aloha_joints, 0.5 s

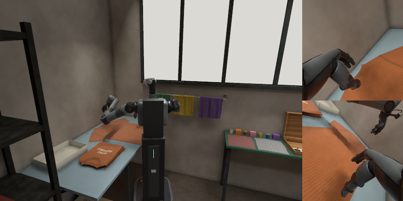R joints 61 29 -63 111 70 -64 -1, 438 148 943, 0 0 -100, 4 100 0, 93, tips 17 -7 124, 28 100 125, 6 105 125, -18 102 121. L joints 0 61 13 112 33 -94 59, 496 552 1006, 0 0 -100, -61 -79 0, 50, tips 17 -14 123, 27 -80 125, 6 -80 124, -16 -80 121. Torso joints 645. Base. Camera -1534 60 1680, 97 -3 -26, -3 -100 -1
[0.002, 1.072, 0.221, 1.955, 0.569, -1.640, 1.036, 0.52, 0.017, -0.014, 0.123, 0.027, -0.080, 0.125, 0.006, -0.080, 0.124, -0.016, -0.080, 0.121, 1.067, 0.507, -1.095, 1.942, 1.216, -1.108, -0.010, 0.97, 0.017, -0.007, 0.124, 0.028, 0.100, 0.125, 0.006, 0.105, 0.125, -0.018, 0.102, 0.121, 0.645, 0.000, 0.000, 0.000]

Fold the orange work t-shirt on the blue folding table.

[0.289, 1.030, -0.092, 1.797, 0.514, -1.584, 1.078, 0.45, 0.017, -0.017, 0.123, 0.026, -0.078, 0.125, 0.006, -0.079, 0.124, -0.016, -0.079, 0.121, 0.981, 0.636, -1.073, 2.030, 1.194, -1.088, 0.000, 0.81, 0.017, 0.000, 0.124, 0.028, 0.092, 0.125, 0.006, 0.094, 0.125, -0.017, 0.093, 0.121, 0.645, 0.000, 0.000, 0.000]
